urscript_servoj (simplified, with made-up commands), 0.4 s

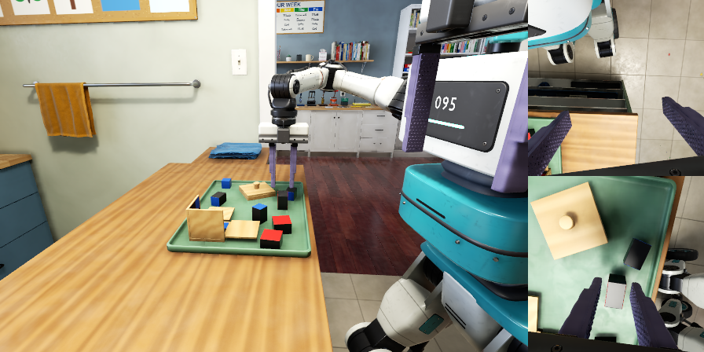R joints 119 65 -115 123 100 -84 -26, 374 -282 73, 1 1 -100, -99 17 -1, 40. L joints 125 47 -75 124 -46 107 -93, 262 172 269, 0 0 -100, 0 100 0, 128. Torso joints 289. Base. Camera 492 442 350, -9 -94 -33, -100 9 -1
right: servoj([2.0696, 1.1420, -2.0110, 2.1453, 1.7469, -1.4678, -0.4484])
right: rq_move(175)
left: servoj([2.1732, 0.8167, -1.3109, 2.1586, -0.8059, 1.8673, -1.6217])
left: rq_move(0)
set_torso([0.289])
set_base([0.000, 0.000, 0.0000])

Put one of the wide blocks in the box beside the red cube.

right: servoj([2.0586, 1.1388, -2.0160, 2.1439, 1.7394, -1.4668, -0.4474])
left: servoj([2.1738, 0.8155, -1.3111, 2.1581, -0.8061, 1.8679, -1.6213])
set_base([0.000, 0.000, 0.0001])
